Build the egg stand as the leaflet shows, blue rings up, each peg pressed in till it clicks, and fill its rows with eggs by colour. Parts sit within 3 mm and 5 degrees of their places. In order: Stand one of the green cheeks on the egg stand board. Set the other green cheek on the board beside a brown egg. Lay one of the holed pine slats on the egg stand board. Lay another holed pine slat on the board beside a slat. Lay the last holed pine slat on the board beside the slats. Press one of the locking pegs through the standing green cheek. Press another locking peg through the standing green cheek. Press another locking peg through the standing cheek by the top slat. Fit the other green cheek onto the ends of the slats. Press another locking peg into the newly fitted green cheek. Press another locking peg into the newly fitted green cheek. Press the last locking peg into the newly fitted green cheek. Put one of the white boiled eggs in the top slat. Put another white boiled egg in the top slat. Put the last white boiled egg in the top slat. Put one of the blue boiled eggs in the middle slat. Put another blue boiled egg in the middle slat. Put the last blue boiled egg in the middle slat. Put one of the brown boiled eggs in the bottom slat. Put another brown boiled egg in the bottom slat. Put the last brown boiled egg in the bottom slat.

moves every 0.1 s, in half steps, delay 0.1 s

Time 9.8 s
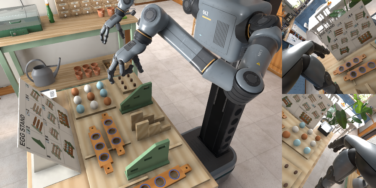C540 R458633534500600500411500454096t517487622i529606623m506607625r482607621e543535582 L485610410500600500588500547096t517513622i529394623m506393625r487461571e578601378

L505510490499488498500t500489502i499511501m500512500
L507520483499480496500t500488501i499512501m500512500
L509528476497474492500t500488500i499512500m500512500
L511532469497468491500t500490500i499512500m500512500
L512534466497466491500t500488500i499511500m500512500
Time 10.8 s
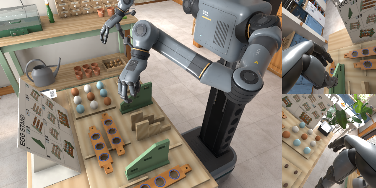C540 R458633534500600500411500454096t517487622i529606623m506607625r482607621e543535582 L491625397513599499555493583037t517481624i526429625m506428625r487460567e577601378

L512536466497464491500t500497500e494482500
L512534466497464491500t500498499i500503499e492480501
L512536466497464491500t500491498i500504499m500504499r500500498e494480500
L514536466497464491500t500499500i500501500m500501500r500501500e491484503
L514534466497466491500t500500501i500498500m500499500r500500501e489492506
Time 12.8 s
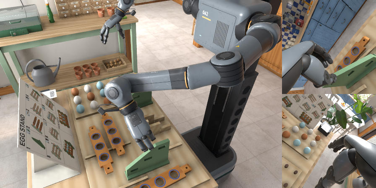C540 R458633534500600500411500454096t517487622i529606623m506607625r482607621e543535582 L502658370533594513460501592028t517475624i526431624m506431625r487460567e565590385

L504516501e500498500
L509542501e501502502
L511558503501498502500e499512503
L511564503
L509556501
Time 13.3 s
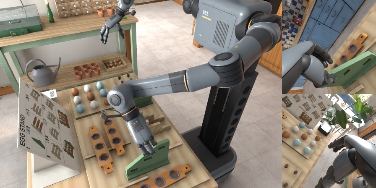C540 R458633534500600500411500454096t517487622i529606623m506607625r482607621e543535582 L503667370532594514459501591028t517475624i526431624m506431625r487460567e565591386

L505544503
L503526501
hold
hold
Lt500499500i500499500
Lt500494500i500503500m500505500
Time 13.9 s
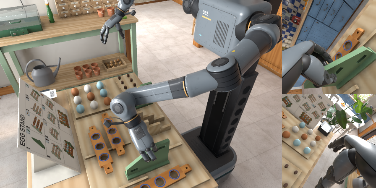C540 R458633534500600500411500454096t517487622i529606623m506607625r482607621e543535582 L504675370532594514459501591028t517475624i526431624m506431625r487460567e564596387

hold
Lt500495500m500505500
Lt500495500i500503500m500505500
Lt500496500i500503500m500505500
Lt500495500i500503501m500505500
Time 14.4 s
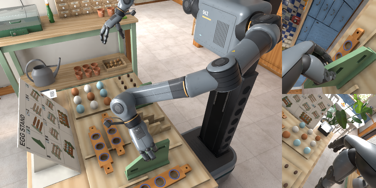C540 R458633534500600500411500454096t517487622i529606623m506607625r482607621e543535582 L504675370532594514459501591017t517469624i525434624m506437625r487460567e564596387

Lt500497500i500504501m500500499
Lt500500499i500505500m500500499
Li499507499
Lt500497499i500502499
Lt502482494i499507497m500507497r500500498
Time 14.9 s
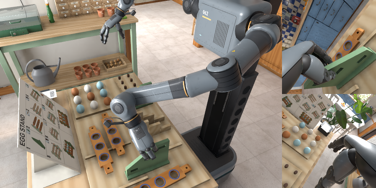C540 R458633534500600500411500454096t517487622i529606623m506607625r482607621e543535582 L504675370532594514459501591012t517467624i525439625m506438624r487460567e564596387

Lt504469488i499513495m500513494r500500497
L500500500t505464483i499518493m500516492r500500497
Lm500516492r500500497
L500482500t505467484i498519492r500500497
L500454500r500500497
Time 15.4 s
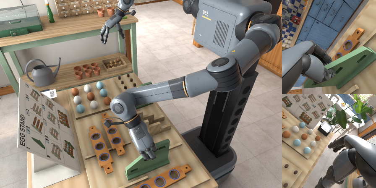C540 R458633534500600500411500454096t517487622i529606623m506607625r482607621e543535582 L504675370532594514459501591008t517463623i525439625m506439624r487460563e564596387

L501426502500508500500m500517492r500500497
L503412508500522500500e516434473
Re499500498 L506414513500532500500r500499497e521422474
L507422515500536500500e526436477
L507434515499538498500e527450480
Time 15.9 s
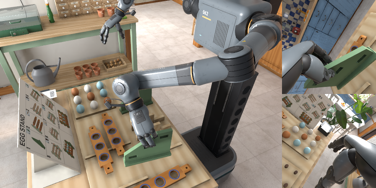C540 R458633534500600500411500454096t517487622i529606623m506607625r482607621e543535582 L505657371533594509472501596008t517463623i525439625m506439624r487459559e569583381

L505442515501538497500r500499499
L505450515502538499500
L505460515500538500500
L505470515500538500500
L507482515500538500500
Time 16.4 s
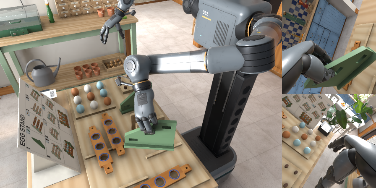C540 R458633534500600500411500454096t517487622i529606623m506607625r482607621e543535582 L507642375535594495511501599008t517463623i525439625m506439624r487458557e577572376

L507490515502538499500
L507496515502538499500
L507498515500540500500
L507500515500540500500e532490487
L507500515500538500500e532494487
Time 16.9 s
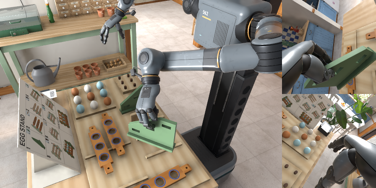C540 R458633534500600500411500454096t517487622i529606623m506607625r482607621e543535582 L508641378532594485543500590008t517463623i525439625m506439624r487458557e585570372

L507498515500538500500e533500487
L509498514500538500500e534500489
L509498514500538500500e533494491
L507498515500538500500
L507498515502538499500
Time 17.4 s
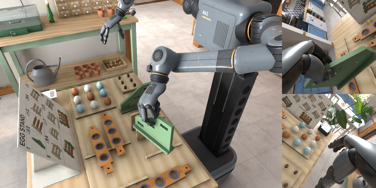C540 R458633534500600500411500454096t517487622i529606623m506607625r482607621e543535582 L510641382524593473575500567008t517463623i525439625m506439624r487458557e593569369

L509498514502538499500
L509498514500538500500
L508498510500528500500
L504498505500514500500
hold
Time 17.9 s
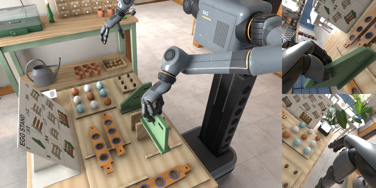C540 R458633534500600500411500454096t517487622i529606623m506607625r482607621e543535582 L511641385516593468591499541008t517463623i525439625m506439624r487458557e603568367

hold
L502500506500514500500
L508498510500530500500
L511498513500538500500
L510496511500540500500
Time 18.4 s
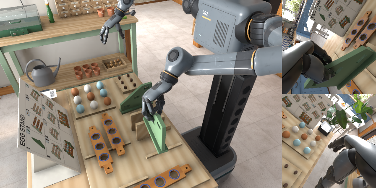C540 R458633534500600500411500454096t517487622i529606623m506607625r482607621e543535582 L512641387511593466596498527008t517463623i525439625m506439624r487458557e606568367

L509498514502540499500
L506500513502538499500e532488502
L507500515500538500500
L509496514501538502500
L510496511500538500500t506468484m500517490r500499499
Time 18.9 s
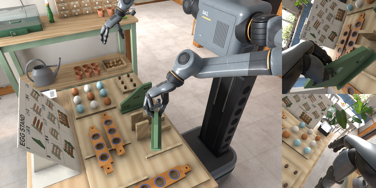C540 R458633534500600500411500454096t517487622i529606623m506607625r482607621e543535582 L513641390499593464599498490008t517463623i525439625m506439624r487458557e615566366

L510498511500538500500
L506498513502540499500
L506500513502538499500
L506502511500538500500
L508508512500538500500
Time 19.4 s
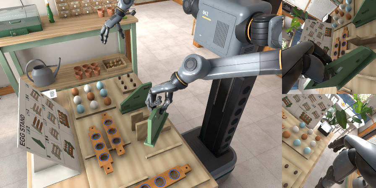C540 R458633534500600500411500454096t517487622i529606623m506607625r482607621e543535582 L515641394487594468590498456008t517464623i525439625m506440623r486457556e622564367

L508516512500538500500
L508526512500538500500
L508540510500540500500e483494499
L506550511500540500500e472494499
L506556511500538500500e466498499
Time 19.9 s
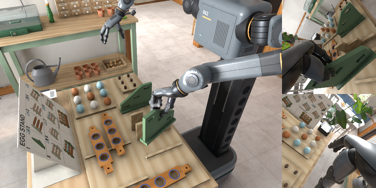C540 R458633534500600500411500454096t517487622i529606623m506607625r482607621e543535582 L517648397476594475568498426008t517464623i525439625m506440623r486457556e622563367

L506560511500536500500
L507558508498532501500
L506556506500526500500m500516493
L506550500500518500500
L504540499
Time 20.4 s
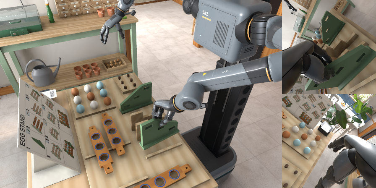C540 R458633534500600500411500454096t517487622i529606623m506607625r482607621e543535582 L518664399470594484544498410008t518464623i525439625m506440623r486457556e613566366

L503522497
L502506499500502500500
hold
hold
L504506499499504503500
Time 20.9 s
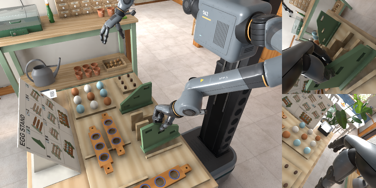C540 R458633534500600500411500454096t517487622i529606623m506607625r482607621e543535582 L519669399470594485541498409008t518464623i525439625m506440624r486457556e611570366

L507514496497508503500
L511518494499510503500
L509516495499510504500
L508518493
L508518491499504503500
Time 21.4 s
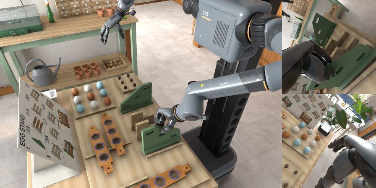C540 R458633534500600500411500454096t517487622i529606623m506607625r482607621e543535582 L520673398466593486535498406008t518464623i525439625m506440624r486457556e612572365

L504512494t503467484
L501502497
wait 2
L500500500t502483494i499510497m500508496
Lt501500500i500501500m500501500
Lt500501500i500499500m500499500
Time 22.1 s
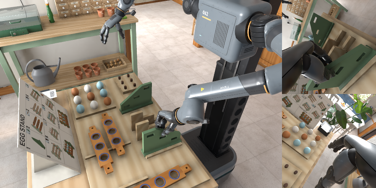C540 R458633534500600500411500454096t517487622i529606623m506607625r482607621e543535582 L521675397465593486533498406008t517464623i525439625m506440624r486457556e612574365

Lt500501500i500498500m500498500
Lt500501500i500498500m500498500
Lt500502500i500497500m500498500
Lt499509499i501493499m500493500r500502504
Li500495499r500503506
Lt499505500i500498500m500496501r500502508
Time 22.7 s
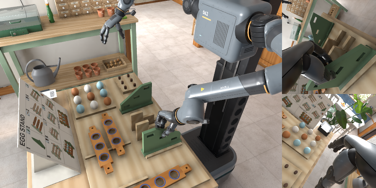C540 R458633534500600500411500454096t517487622i529606623m506607625r482607621e543535582 L521675397465593486533498406016t518468624i525435625m506437624r486457556e612574365

hold
Lr500500504
hold
Lr500500502
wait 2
L505478503t500501500i500499500m500499500e507482502
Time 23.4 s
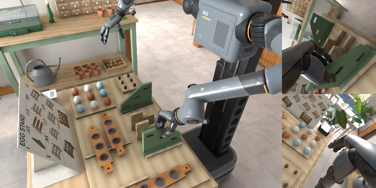C540 R458633534500600500411500454096t517487622i529606623m506607625r482607621e543535582 L521675397465593486533498406026t517475624i525432625m506432625r487460567e612574365

L509452508499500498500
L503434522503500495500
L493430542504498488500
L472448568508496480500
L452474590512496473500e413484510
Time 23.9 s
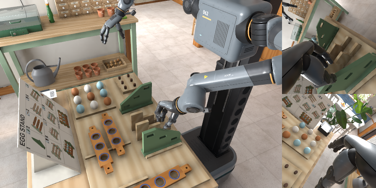C540 R459633534500600500411500454096t517487622i529606623m506607625r482607621e543535582 L522663401469594487534498406028t517475624i526431625m506431625r487460567e615568366

L442486597513496470500
L440486598513494470500
L443486599513494470500
L445486599514494472500e395512539
L445486599514494472500e400512548
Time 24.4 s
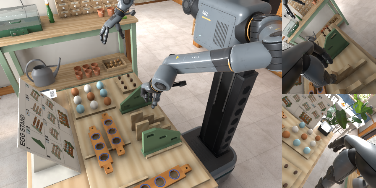C540 R458633534500600500411500454096t517487622i529606623m506607625r482607621e543535582 L508658427496600496538498408028t517475624i526431625m506431625r487460567e588567371

L444488597514494472500e408524552
L444490597514496472500e412532559
L446490592514496472500e420530565
L453490581513494477500
L462494568511494482500
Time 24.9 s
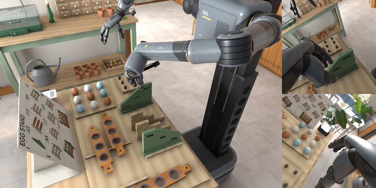C540 R458633534500600500411500454096t517487622i529606623m506607625r482607621e543535582 L496655451520598507542498409028t517475624i526431625m506431625r487460567e563573387

L478512541507498489500
L491528516503500495500
L499522503
L499510498
hold
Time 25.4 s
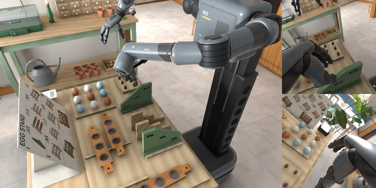C540 R458633534500600500411500454096t517487622i529606623m506607625r482607621e543535582 L489658463533594514544498410028t517475624i526431625m506431625r487460567e556581395

hold
L507524502
L512552504e499520503
L514568504498498501500e494526508
L509566501e496530508
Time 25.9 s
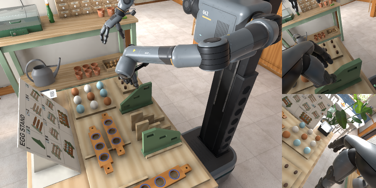C540 R458633534500600500411500454096t517487622i529606623m506607625r482607621e543535582 L490661464532594514544498410028t517475624i526431625m506431625r487460567e555583396

L505554503e498530507
L503538501e498522507
L500520500
hold
hold
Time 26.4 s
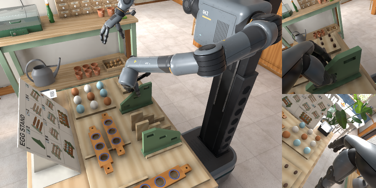C540 R458633534500600500411500454096t517487622i529606623m506607625r482607621e543535582 L492676464532594513545497411028t517475624i526431625m506431625r487460567e555590398

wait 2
Lt500496500i500503500m500504500
Lt500494500i500505500m500506500
Li500505500m500506500
Lt500495500i499505500m500506500
Lt500495500i499505500m500506500
